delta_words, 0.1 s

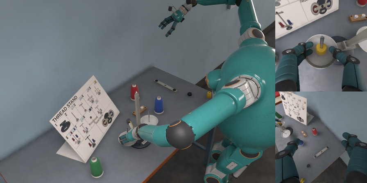R 136 654 1470, -70 70 -14, -19 0 98, 114, tips 0 -66 146, 12 65 147, -12 65 146. L -100 990 897, -37 74 56, 84 1 54, 42, tips 0 30 146, 12 -29 147, -12 -30 146. Base. Camera 1088, -3 61 79, 100 5 0

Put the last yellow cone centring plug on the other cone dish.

R right 0 open 1t500499500i500500500m500500500 L up 6 open 1t500500500i500500500m500501500
